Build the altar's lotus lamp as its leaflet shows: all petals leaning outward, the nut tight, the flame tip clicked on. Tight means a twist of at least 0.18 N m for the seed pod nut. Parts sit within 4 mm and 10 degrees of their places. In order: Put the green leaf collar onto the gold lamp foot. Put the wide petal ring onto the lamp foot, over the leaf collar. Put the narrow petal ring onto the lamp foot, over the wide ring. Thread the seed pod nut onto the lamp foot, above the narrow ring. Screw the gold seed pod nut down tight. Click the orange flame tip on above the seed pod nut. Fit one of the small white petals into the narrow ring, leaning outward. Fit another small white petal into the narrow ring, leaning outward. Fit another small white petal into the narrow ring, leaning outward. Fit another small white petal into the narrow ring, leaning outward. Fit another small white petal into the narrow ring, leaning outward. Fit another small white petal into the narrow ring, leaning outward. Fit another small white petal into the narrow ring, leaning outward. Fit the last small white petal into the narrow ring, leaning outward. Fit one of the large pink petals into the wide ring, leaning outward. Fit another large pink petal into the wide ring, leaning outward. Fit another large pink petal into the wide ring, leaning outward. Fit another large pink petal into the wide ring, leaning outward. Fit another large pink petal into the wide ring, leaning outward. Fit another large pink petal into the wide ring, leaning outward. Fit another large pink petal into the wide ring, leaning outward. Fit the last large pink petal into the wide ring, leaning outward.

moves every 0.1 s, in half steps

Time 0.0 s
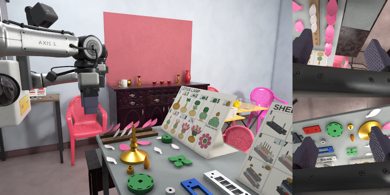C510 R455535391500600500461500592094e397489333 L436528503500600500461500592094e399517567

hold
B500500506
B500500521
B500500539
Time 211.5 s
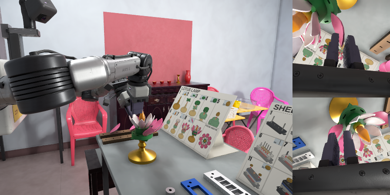C510 R489544420493596526468473591012e451508338 L484557460544586475464542583013e414542532

R465512570483540522500e529474561 L447462559505498505500
R451516594475556529500e539472589 L434470577507498507500
R446522605469562532500e540474607 L426474590507498507500
R447524607467562529500e537476619 L421474595509498507500
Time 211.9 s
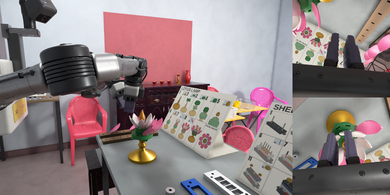C510 R480547439481597514508488599015e458503356 L471550475541589479462537584013e407539547

R460532607468556524500 L419476595509498507500
R470542607469550518500 L421476593509498509500
R476550608469546516500 L423478594509498509500
R479550610472544514500e508514635 L426478588507498507500
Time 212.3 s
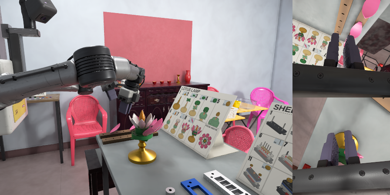C510 R472556462469595500546515588015e464502384 L453545495536592486459530586013e394536563

R480550608470542512500e497518639 L441484570505500507500
R480550608471542508500 L461490547505500505500
R482552608469542507500 L483496522
R482550606467540507500 L495498505
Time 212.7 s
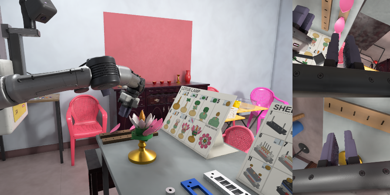C510 R468567486460591489568538563015e461509415 L444542506534593489457526587013e385534571

R483552601469536505500 L500500500500500502500
R480550590471532504500
R483542560480522501500
R488530528490512499500
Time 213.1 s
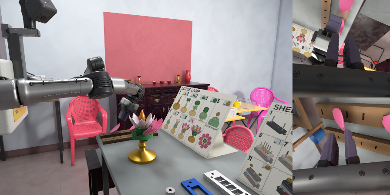C510 R463577505453586480578551536015e449522442 L444542507533594489457525587013e385534571

R497516506496506499500
hold
R502500500
hold
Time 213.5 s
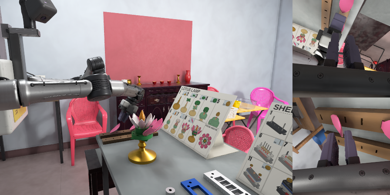C510 R463579506453586480579551533015e448524444 L444542506533594489457525587013e385534571

hold
R496508497
R490518497e507498493
R487524494e507500491
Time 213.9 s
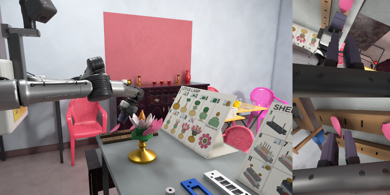C510 R462581506453586480579551533015e449524443 L444542506533594489457525587013e385534571

R485526494e508504489
R486522496
R492514497
R498508498
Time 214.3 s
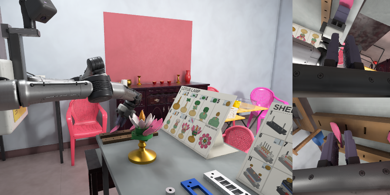C510 R459586505453586480579551533015e450525441 L444542506533594489457525587013e385534571

R500502500
hold
hold
R500500500500500500485
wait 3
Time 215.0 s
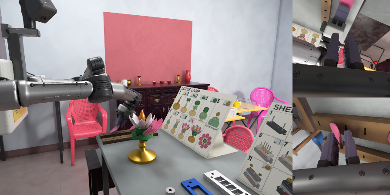C510 R459586505453586480579551533015e450525441 L444542506533594489457525587013e385534571

hold
hold
hold
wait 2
R500494500
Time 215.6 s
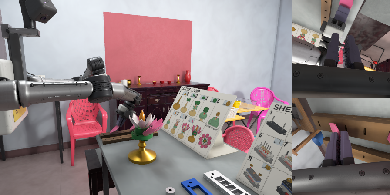C510 R459586505453586480579551533004e450525441 L444542506533594489457525587013e385534571

R502486500
R502470500
R504454499
R505424493
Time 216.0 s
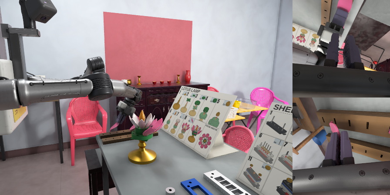C510 R460580504453586480579551533004e451522440 L444542506533594489457525587013e385534571

R504400484502498500500e512432475
R504398470510486500500
R507414453520472499500
R510444431530450501500
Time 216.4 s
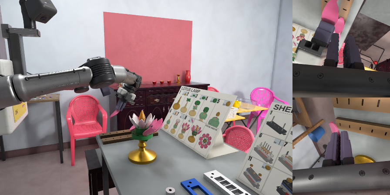C510 R461559498456588482576547546004e455507430 L444542506533594489457525587013e385534571

R513466413541432498500
R514478405545424497500e535476374
R515478403543420494500e527482377
R517480403539418494500e518494377
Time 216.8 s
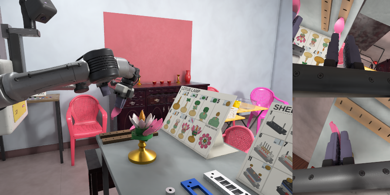C510 R464553478467594490538523590004e462501404 L444542506533594489457525587013e385534571

R516478405538418492500e510500380
R514478405536416489500e503504385
R515478403532416487500e496508382
R517480403529416484500e489510387
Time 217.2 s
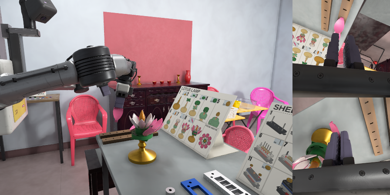C510 R467548458479598499477496597004e463502377 L444542506533594489457525587013e385534571

R516480405527414482500e482514392
R516478407523414479500e474514391
R514480405519414479500e467516394
R514478405518414476500e461518397
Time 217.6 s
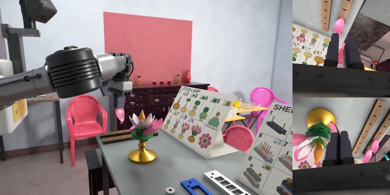C510 R471543437492599508422489561004e458505353 L444542506533594489457525587013e385534571

R516478407514414474500e456520402
R516484418510414471500e456518416
R516494432508414471500
R519510456507414469500
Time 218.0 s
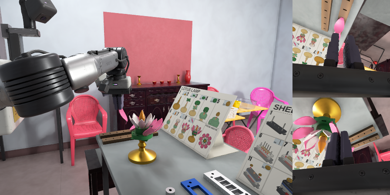C510 R474540419505598517400505501004e448510334 L444542506533594489457525587013e385534571

R521526479503416466500
R521532493501416464500
R523534497498416461500e484520475
R523534497496418461500e483514477
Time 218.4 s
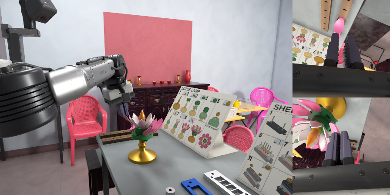C510 R479546416518595525424529442004e444515328 L444542506533594489457525587013e385534571

R523534497494424463500
R521534509493440469500
R519532521495458477500
R516526525498480488500
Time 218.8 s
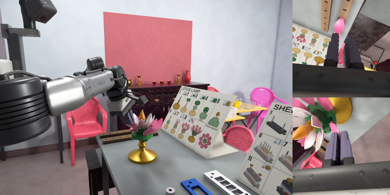C510 R483554418527591531466539415004e443518327 L444542506533594489457525587013e385534571

R511518520499494496500
R506510511
hold
R500500500
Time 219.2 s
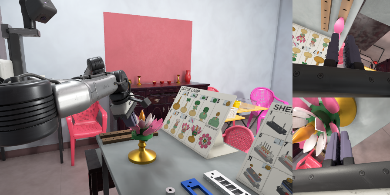C510 R485556420527591531469539413004e445519329 L444542506533594489457525587013e385534571

hold
R500500500
R500504498
R501510496
R500510500498502502500
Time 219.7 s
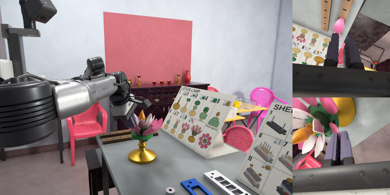C510 R485558420527591531469539413004e445520329 L444542506533594489457525587013e385534571

R499508504
R497506504500500500500
R495506503
R498508502502500502500
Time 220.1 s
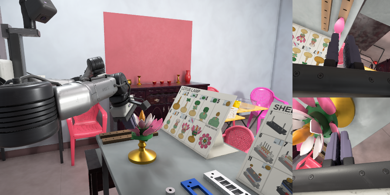C510 R485559420528591530468538413004e446520329 L444542506533594489457525587013e385534571

R500506502
R500504502501498504500
hold
hold
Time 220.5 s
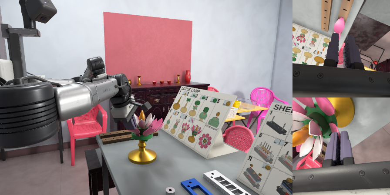C510 R485560420526592531467538414004e446520329 L444542506533594489457525587013e385534571

R502506500506500511500
R507510497511500520500
R506510499508498517500
R502508500503500509510
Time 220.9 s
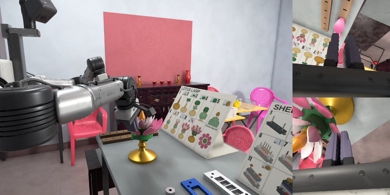C510 R486561420516592535463539415004e445521329 L444542506533594489457525587013e385534571

R500504502502500502508
hold
hold
R500498498 L502502500500500498540
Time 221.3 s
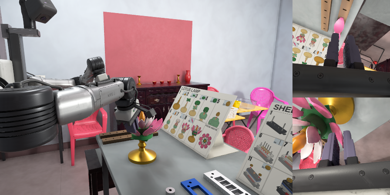C510 R486562420515592536463539416012e445522329 L444542506533594489457525587013e385534571

R499486494 L516518502505500495540
R496470489 L532540505511500492540
R483448489496500499500 L553568508518500487540e507520491
R471430494494500499500 L571590511525500482540
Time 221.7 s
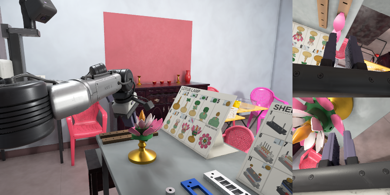C510 R483553418516593534463538415012e444520328 L453553508541591499459519589024e386537570

R465432501494502499500 L581600514530500478539
R469446505494502501500e503474507 L583602515532500478500
R481470505e503480507 L581600514532500478500
R493490503498500500500 L575592513527500482500
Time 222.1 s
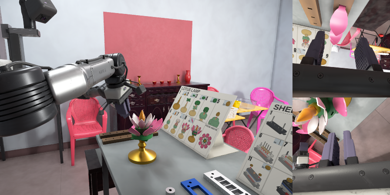C510 R478544419516594531462535414012e444514328 L471575511554582519461505592059e391546563

L557572511520500487500
L535544507511500492500
L518522505
hold
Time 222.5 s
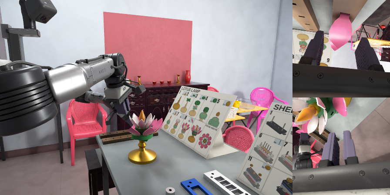C510 R478543419516594531463535414012e445514328 L478584512558578524461500592059e393551559

hold
hold
L504506501
L510512503
L514518504
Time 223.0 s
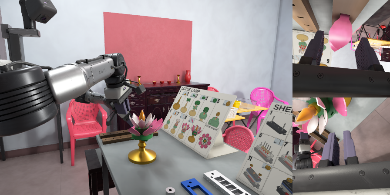C510 R478544419516594531462535414012e444514328 L479585513558578524461500592059e394551559

L518522505e505502493
L518522505
L513518506
L509514505
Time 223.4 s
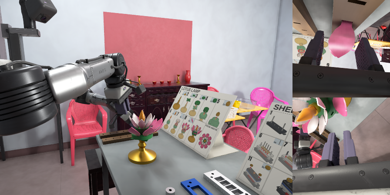C510 R478544419516594531463535414012e444514328 L482589514558578524461500592059e395552557

L506508503
L502504500
hold
hold
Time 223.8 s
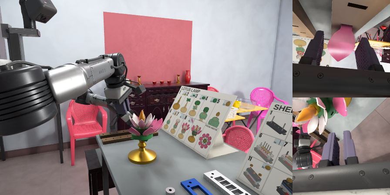C510 R478544419516594531463535414012e444514328 L483591514558578524461500592059e395553557

hold
L500500500500500500460
L500500500500500500460
L500500500500500500460
hold
L500500500500500500460
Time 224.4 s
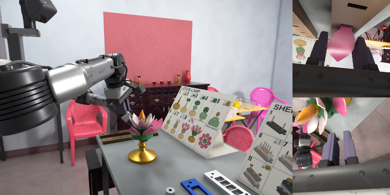C510 R478544419516594531463535414012e444514328 L483591514558578524461500592046e395553557

L500500500500500500490
L500500500500500500490
L500500500500500500490
R506500511501506506505 L502496500
R515500533504518517500 L502492500
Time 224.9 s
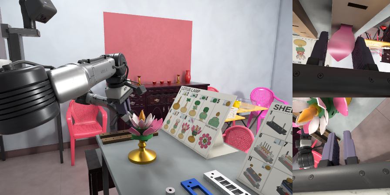C510 R479544420514594531458534416013e445514329 L483590514558578524461500592045e395553557

R531498563508532529500 L504482499502500500500
R548494594512550544500 L507470497502502500500
R558494612510560554500 L513452482506512499500
R561494618507564558500e556492624 L520434459512524500500
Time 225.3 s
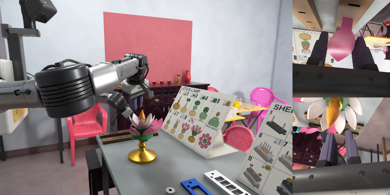C510 R490543441494593536421517441017e457513348 L485582511559577524467496594045e397550556

R561494618501564559500e548490637 L526422435520532499500
R564496615495562560500 L530416424524538500500
R561500606494556556500 L530416422524540500500e542436460
R553502593491546547500 L527422429525536498500e536438461
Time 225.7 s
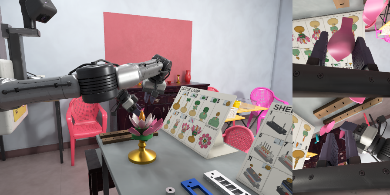C510 R503542465471587540405477481017e465512379 L491564495566573520494479598045e406538548

R543504577490538541500 L524428433523534497500e530444462
R520504556494528529500 L530438436523532497500
R499502534496516516500 L535448443521530497500
R496500512497508506500 L532474460514520498500
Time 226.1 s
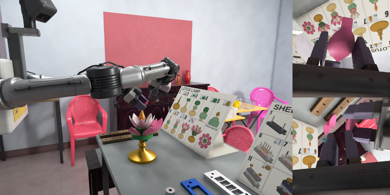C510 R506542476462582542409458499017e465513400 L498552482571569515516464592045e413527539

R498500502 L525496484507510497500
L514504498
L504502503500500500500
hold
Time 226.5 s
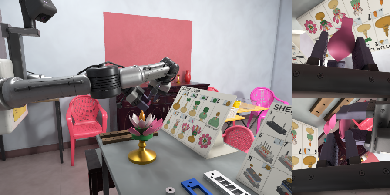C510 R506542476462582542409458500017e465513400 L501552481572568515517462591045e414526536

hold
hold
hold
R497506504
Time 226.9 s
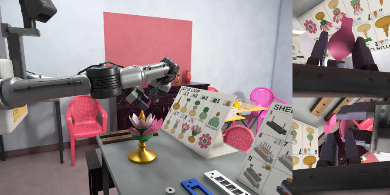C510 R506542476462583542409459500017e465513400 L501552481572568515517462591045e414526536

R497512508
R492520511
R490522513
R493520509
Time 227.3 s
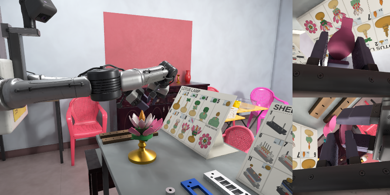C510 R504546478462582542409458500017e465515400 L501552481572568515517462591045e414526536

R495514505500500500483
R497506504
hold
R500500500
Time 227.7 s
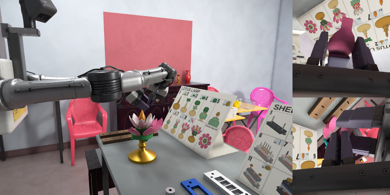C510 R504548479462582542409458500005e465516400 L501552481572568515517462591045e414526536

hold
hold
L500500500500500500511
hold
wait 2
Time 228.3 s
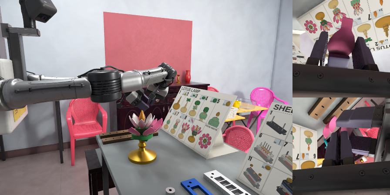C510 R504548479462582542409458500004e465516400 L501552481572568515517462591050e414526536

hold
hold
L498500500
R504500501 L491502503
R506498501502496498500 L483508508498496500500
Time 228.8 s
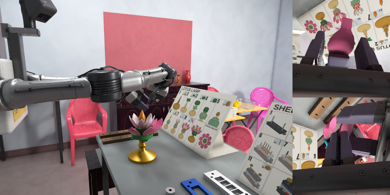C510 R504548479462582542409458500004e465516400 L500552481572568515517462591056e414526537

R509486507504484486500 L476528523492488501503
R509472509506468473500 L476548541484478502500
R499458508508450459500 L482566564477468503500e476546537
R486458500510438449500e497460479 L489572583473462504500e467550542
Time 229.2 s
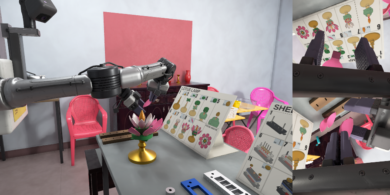C510 R505542480469587538406477477004e465513403 L495561490569570518503473596059e410534543

R468470483508430447500e502464448 L496572596471458504500e465548543
R452486467504428448500e503476426 L497566599471458502500e466544539
R443496459499426451500e502484421 L498564595474460500500e469544534
R440496457495426453500e496484431 L499560585478464501500e472538524
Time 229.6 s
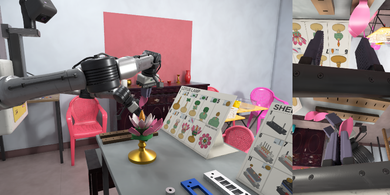C510 R496538474488595529430512430004e465507389 L494577511561576523473493596059e402544551

R440496457492424456500e495484439 L505546559486476500500
R440496457488422458500e492482444 L507530533494486501500
R440498455484422459500e491480452 L506514513
R442498455479422463500e490480460
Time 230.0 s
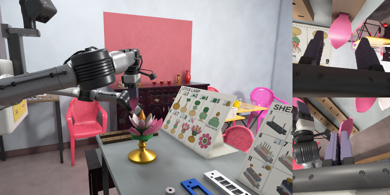C510 R483537465506598519487520403004e463503377 L496584520558578525461500592059e400548553

R446502457475422466500e490480470
R451510460471422467500
R465528462468424469500
R477542464464424470500
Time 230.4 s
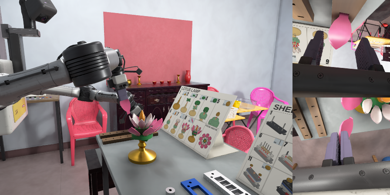C510 R473540456524597508546495411004e462500371 L495584520558578525461499592059e400548553

R485552467461426474500
R491554468461430478500e501504496
R502552470466446483500e500502490
R516544474477464489500e500510490
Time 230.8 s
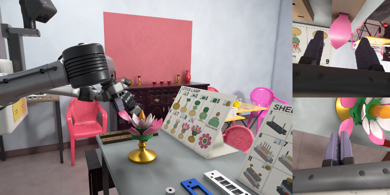C510 R471552449539592497579465450004e462501369 L495584520558578525461499592059e400547553

R521532481488482496500
R520518487496494499500
R513508494
hold
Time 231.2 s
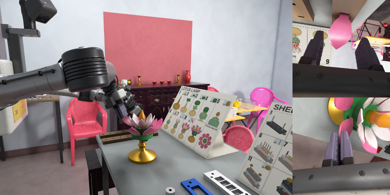C510 R475556446541591496582461459004e462504367 L496584520558578525461499592059e400548553

hold
hold
R500506502 L504506501
R500510502 L510512503
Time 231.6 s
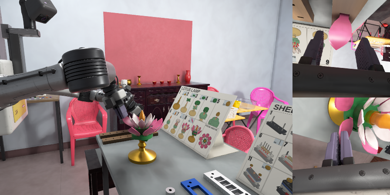C510 R475557446541591496582461458004e462504367 L496585520558578525461499592059e400548553

R498510500 L516518504
R499508496 L518520505
R499506494 L516520504
R499504496500498502500 L513518506
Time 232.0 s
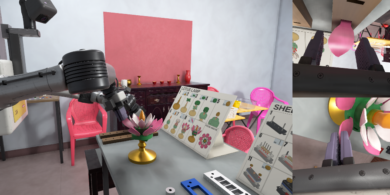C510 R474559445541591496582461459004e462505367 L500589521557578525461499592059e402550550

R500504500498500502500 L511514506
R500506500496500501500 L506510503
R500504500498500502500 L502504500
hold
